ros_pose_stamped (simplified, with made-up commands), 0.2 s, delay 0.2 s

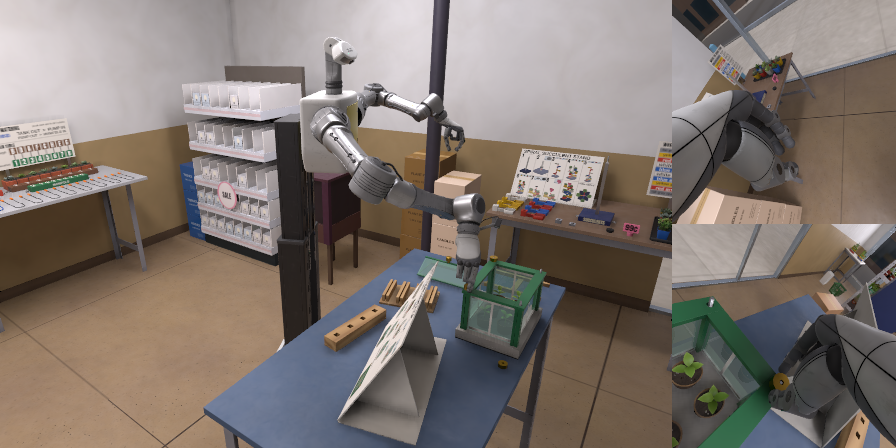R 564 -497 184, 0 0 -100, -5 -100 0, 14, tips 15 29 134, 17 70 135, 7 48 68, -11 47 61. L 523 457 384, 0 0 -100, -98 -19 0, 18, tips 16 -34 134, 26 -68 135, 7 -68 135, -11 -44 71. Base. Camera 441 -1721 851, -21 91 -37, 98 21 -2
right_pose: {position: {x: 0.5635, y: -0.4975, z: 0.1843}, orientation: {x: 1.000, y: -0.024, z: -0.002, w: 0.000}}
right_gripper: {position: 0.0135}
right_thumb: {thumb_x: 0.0151, thumb_y: 0.0292, thumb_z: 0.1339}
right_index: {index_x: 0.0167, index_y: 0.0696, index_z: 0.1352}
right_middle: {middle_x: 0.0071, middle_y: 0.0484, middle_z: 0.0676}
right_ring: {ring_x: -0.0109, ring_y: 0.0465, ring_z: 0.0605}
left_pose: {position: {x: 0.5230, y: 0.4568, z: 0.3844}, orientation: {x: 0.773, y: -0.635, z: 0.000, w: 0.001}}
left_gripper: {position: 0.0175}
left_thumb: {thumb_x: 0.0158, thumb_y: -0.0340, thumb_z: 0.1340}
left_index: {index_x: 0.0258, index_y: -0.0678, index_z: 0.1350}
left_middle: {middle_x: 0.0069, middle_y: -0.0677, middle_z: 0.1350}
left_ring: {ring_x: -0.0107, ring_y: -0.0439, ring_z: 0.0714}
base: {forward: 0.0000, left: 0.0000, turn_left: 0.000}

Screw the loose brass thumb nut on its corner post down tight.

right_pose: {position: {x: 0.5623, y: -0.4971, z: 0.1850}, orientation: {x: 0.963, y: 0.271, z: 0.002, w: -0.003}}
right_gripper: {position: 0.0179}
right_thumb: {thumb_x: 0.0147, thumb_y: 0.0269, thumb_z: 0.1332}
right_index: {index_x: 0.0167, index_y: 0.0727, index_z: 0.1352}
right_middle: {middle_x: 0.0071, middle_y: 0.0474, middle_z: 0.0726}
right_ring: {ring_x: -0.0109, ring_y: 0.0446, ring_z: 0.0645}
left_pose: {position: {x: 0.5219, y: 0.4565, z: 0.3851}, orientation: {x: 0.773, y: -0.635, z: 0.001, w: 0.000}}
left_gripper: {position: 0.0178}
left_thumb: {thumb_x: 0.0157, thumb_y: -0.0339, thumb_z: 0.1340}
left_middle: {middle_x: 0.0069, middle_y: -0.0678, middle_z: 0.1351}
left_ring: {ring_x: -0.0107, ring_y: -0.0439, ring_z: 0.0716}
base: {forward: -0.0001, left: -0.0001, turn_left: 0.000}
